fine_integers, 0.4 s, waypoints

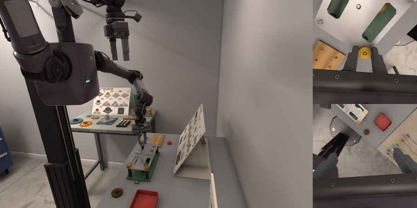R 333 -137 605, 0 0 -100, 59 -81 0, 110. L 341 125 83, 0 0 -100, -92 -39 0, 24. Base. Camera 520 -807 622, -8 95 -30, 100 7 -5
33349,-13680,60548,29837,9774,-1,11000,34075,12538,8329,-26145,17405,59,2446,0,0,0

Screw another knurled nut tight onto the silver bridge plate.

33369,-13713,60548,29841,9775,0,11000,34067,12542,8382,-16162,26924,54,1465,-2,-9,4
